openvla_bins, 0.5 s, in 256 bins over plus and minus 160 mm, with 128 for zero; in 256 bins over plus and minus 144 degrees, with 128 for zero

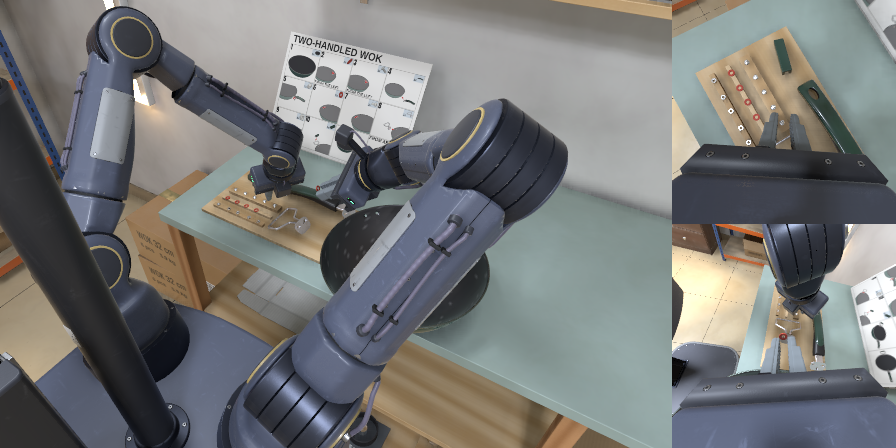R -21 -65 917, -63 18 76, 37 -79 49, 10. L -146 -72 1105, -20 35 91, 91 -27 30, 16. Base. Camera 746, 0 -74 -67

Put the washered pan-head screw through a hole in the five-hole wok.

149 129 104 122 123 142 19 128 129 129 128 128 128 38 128 128 128
